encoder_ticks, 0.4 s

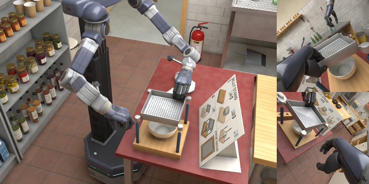R joints 81 65 -45 63 80 -99 -64, 418 -556 272, 0 0 -100, 81 59 0, 36, tips 15 21 124, 24 73 125, 7 72 125, -10 40 66, -21 39 59. L joints -4 52 -49 58 84 -50 -49, 523 -206 218, 1 -46 -89, -17 87 -45, 0, tips 15 -39 123, 22 -52 125, 4 -53 124, -13 -54 121, -25 -60 108. Torso joints 731. Base. Camera 916 -1296 1205, -37 67 -64, 88 48 0
2968,2792,1536,2764,2955,926,1320,36,15,21,124,24,73,125,7,72,125,-10,40,66,-21,39,59,2000,2645,1493,2713,3004,1482,1486,0,15,-39,123,22,-52,125,4,-53,124,-13,-54,121,-25,-60,108,731,0,0,2048

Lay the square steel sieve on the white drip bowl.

2968,2792,1536,2765,2955,926,1320,36,15,21,124,24,73,125,7,72,125,-10,41,65,-21,39,59,1994,2628,1507,2691,3027,1484,1450,0,19,-64,112,19,-34,116,5,-47,121,-12,-52,120,-25,-60,108,731,0,0,2048
